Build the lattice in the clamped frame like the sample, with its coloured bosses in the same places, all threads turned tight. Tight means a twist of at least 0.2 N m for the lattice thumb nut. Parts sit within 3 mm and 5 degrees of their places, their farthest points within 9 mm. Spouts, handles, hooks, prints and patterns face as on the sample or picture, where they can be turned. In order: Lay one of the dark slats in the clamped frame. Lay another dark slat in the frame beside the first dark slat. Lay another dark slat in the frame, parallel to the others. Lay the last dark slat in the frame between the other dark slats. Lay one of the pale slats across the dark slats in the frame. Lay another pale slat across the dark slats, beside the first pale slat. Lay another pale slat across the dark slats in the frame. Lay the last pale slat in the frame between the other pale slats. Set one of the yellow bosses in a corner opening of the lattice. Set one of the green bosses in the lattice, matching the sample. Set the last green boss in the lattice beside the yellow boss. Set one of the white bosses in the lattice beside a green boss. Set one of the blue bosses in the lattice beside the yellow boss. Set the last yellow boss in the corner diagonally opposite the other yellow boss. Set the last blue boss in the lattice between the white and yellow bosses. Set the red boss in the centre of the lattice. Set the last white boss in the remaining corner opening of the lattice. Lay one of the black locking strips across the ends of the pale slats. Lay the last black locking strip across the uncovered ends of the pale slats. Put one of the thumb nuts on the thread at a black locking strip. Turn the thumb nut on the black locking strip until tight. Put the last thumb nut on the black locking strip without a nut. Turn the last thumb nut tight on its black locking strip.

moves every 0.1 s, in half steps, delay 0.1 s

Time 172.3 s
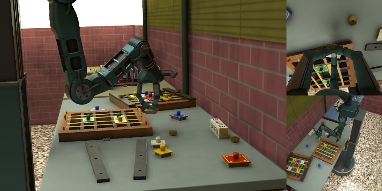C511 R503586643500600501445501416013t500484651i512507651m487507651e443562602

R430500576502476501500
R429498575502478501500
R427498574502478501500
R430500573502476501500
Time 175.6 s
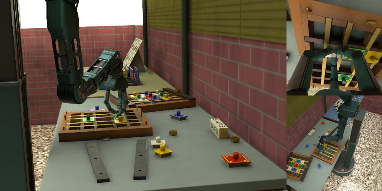C511 R472598675500600500478500402018t500482651i514508651m485509651e438562603

R500498500
R500486500i503502501m498501501
R503472499t500498501i503502501m497502501
R512464501500502500500i503502501
R527464503500506500500t500498502
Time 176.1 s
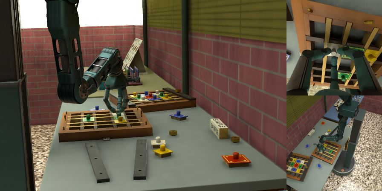C511 R473594675500600500478500402023t500480651i517510652m483510652e440562605

R549474506500510500500t500498501i502501501
R570488510500512500500
R586500512500516500500
R596504511498518499500m499500501
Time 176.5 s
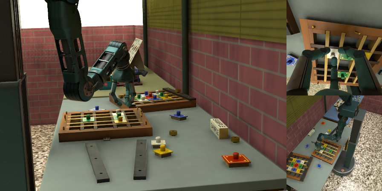C511 R485590677500600501471501404026t500478653i519511653m482511652e446561612

R600506512498516499500
R600506512500516500500
R598506512501518498500
R598508512501518498500
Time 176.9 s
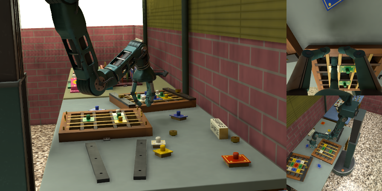C511 R507591679499600500458500409027t500478652i519511653m481511653e458556620

R598508512501518498500
R594508510501518498500
R583510509499514497500
R567510508499512497500
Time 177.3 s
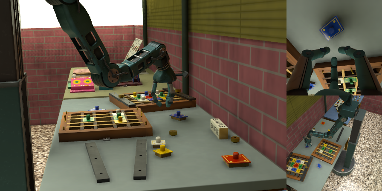C511 R528593682500600500446500416027t500478652i519511653m481511653e470550626

R547510505501508498500
R529510503501506498500
R513506502
hold
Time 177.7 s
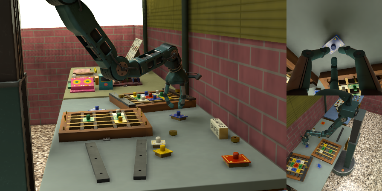C511 R537595683500600500442500419027t500478652i519511653m481511653e475546629

hold
hold
hold
R499512502
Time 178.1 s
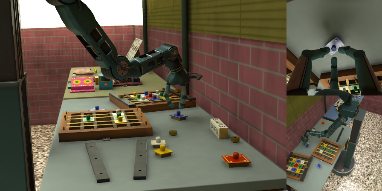C511 R537595683501600500442500419027t500478652i519511653m481511653e475546628

R501524503t500501500
R499528502
R499524502t500503500i498499500m503499500
R500520500t500503499i495497498m505497498
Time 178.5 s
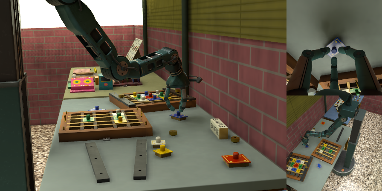C511 R537600684501600500442500419027t500479652i519511653m481511653e474547628

R500514500t500502500i498499500m503499500
R500508500i498499499m502499499
R500506500t500504499i496497498m505497498
Rt500504500i497498500m504498500
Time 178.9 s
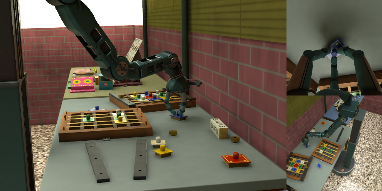C511 R537603684501600500442500419020t500481652i516509652m485509652e474547628

R500502500t500504500
R500500500t500500499i501500500m499500500
Rt500503498i495497497m505497497
Rt500507496i490494494m510494494
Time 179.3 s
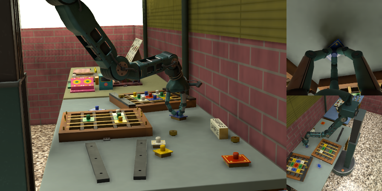C511 R537603684501600500442500419016t500484652i515508652m486508652e474547628

Rt500508497i489494494m511494494
R500498500t500507497
R500486500
R500470500
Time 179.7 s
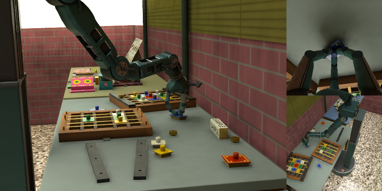C511 R537603684501600500442500419013t500485651i513508651m488507651e474547628

R497454498500498500500
R492442494500496500500m509495495
R476442486499490502500
R459450478499482502500
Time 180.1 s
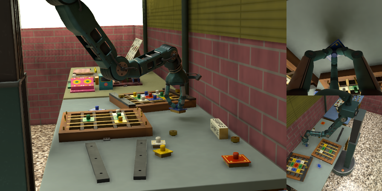C511 R535592683501600500444501417013t500485651i513508651m488507651e474547628

R440464467500474500500
R426478460500468500500
R417490455499466502500
R413496454496466502500
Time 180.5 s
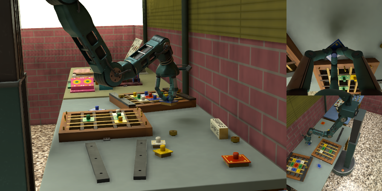C511 R522585675501600501462501408013t500485651i513508651m488507651e465554620

R415500455497464501500
R415500455499462502500
R415500455499464502500
R415500455499464502500
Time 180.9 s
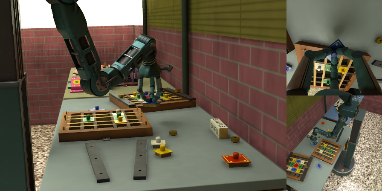C511 R503584665502600500488500401013t500485651i513508651m488507651e453560611

R415500455499464502500
R415498455499464502500
R415498455498464503500
R416500456496464502500
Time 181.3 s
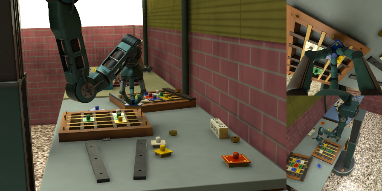C511 R484584655502600500515500401013t500485651i513508651m488507651e441562602

R417502455497464501500
R419506456499466502500
R431518463499472502500
R446528473499478502500
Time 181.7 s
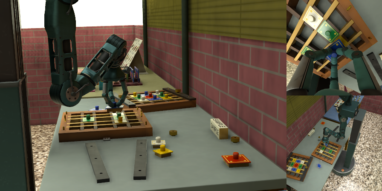C511 R467585645502600499540499408013t500485651i513508651m488507651e429562592

R468532483501486503500i490495495m510496495
R488530492
R498518496500498500500
Rm510496495
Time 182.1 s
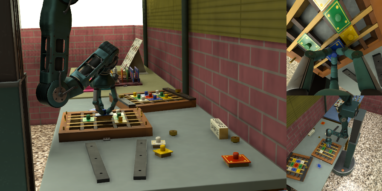C511 R461591642501600499548499412013t500485651i513508651m488507651e424561587

R500500500m510496495
Rm510496495
Rm510496495
R501504498504496505500m510496495
R501510498507492507500m510496495
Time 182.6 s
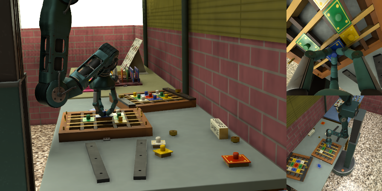C511 R461592642500600501549500413013t500485651i513508651m488507651e423561587

R501512498m510496495
R500512500m510496495
R500510500m510496495
R500510500m510496495
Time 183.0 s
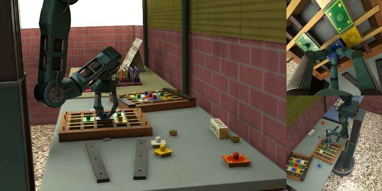C511 R461594642498600503551503414013t500485651i513508651m488507651e422561587

R500510500502500501500m510496495
R500510500m510496495
R500510500m510496495
R500510500m510496494
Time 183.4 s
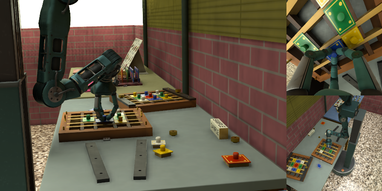C511 R461597642498600503551504414013t500485651i513508651m488507651e422561587

R500510500m510496494
R500510500m510496495
Rm510497495
R501504498m510497495
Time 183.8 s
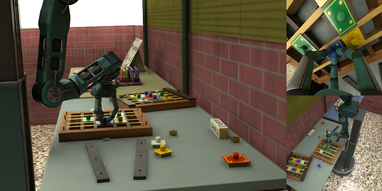C511 R461598642498600503551504414013t500485651i513507651m488507651e421561587

Rm510497495
Rm510497495
R500500500500500500500m510497495
Rm510497495
Rm510497495
Rm510497495
Rm510497495
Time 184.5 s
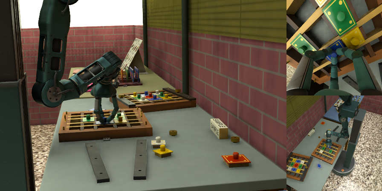C511 R461598642498600504551504414014t500484652i514508651m488507651e421561586

Rt500504498i495497497m505498497
Rt500501500i499500500m501500500
Rt500499500i501500500m499500500
Rt500498500i501501500m499501500
Rt500498500i502501500m498501500
Rt500498500i502501500m498501500
Rt500498500i502501500m498501500
Ri502501500m498501500
R500494500i502501500m498501500
R500482500
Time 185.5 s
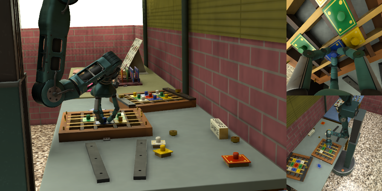C511 R461598642498600503551504414021t500480652i516509651m485509651e421561587

R502472497500502500500t500499500i501501501m498501501
R508464491498508499500t500498500i501501501m498501501
R519466482499514497500m498501501
R532480466501520496500t500499501i501501501m498501501
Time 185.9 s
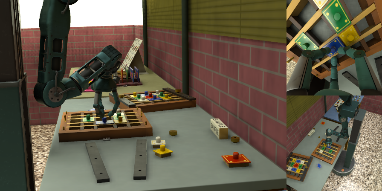C511 R463591640499600503547503412024t500479652i518510652m483510651e422561588

R542496451501526496500
R547506440499532497500
R550510435497534498500
R553514432495536497500
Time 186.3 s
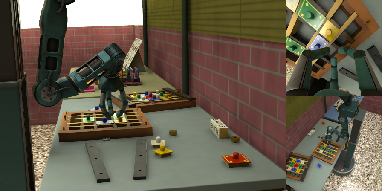C511 R473591628502600503526503403026t500479653i519511652m482511652e418561593

R555514431497536498500
R556512427498536499500
R555512424498536499500
R555512421497536498500
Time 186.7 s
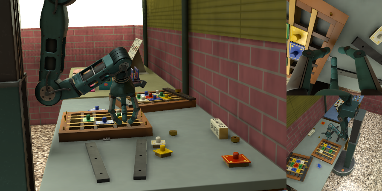C511 R485594612503600502498502400026t500479653i519511652m482511652e422562599

R555510421497536498500
R553508420496536499500
R554506418497536501500
R554502416497536501500
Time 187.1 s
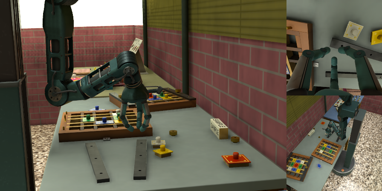C511 R497596594503600500471501404026t500479653i519511652m482511652e432563599

R556498412499536502500
R554496411499536502500
R548496417499532502500
R540498426501526503500
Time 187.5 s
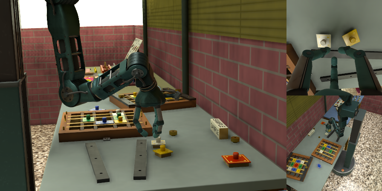C511 R508595575501600499447500415026t500479653i519511652m482511652e445562592

R532498442502520501500
R522502459502516501500
R513504477499510502500
R506502492
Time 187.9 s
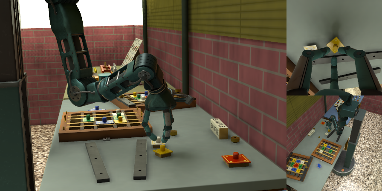C511 R513596566500600500437500422026t500479653i519511652m482511652e451560587

hold
R500500500
hold
R500504500
R499514502501498498500
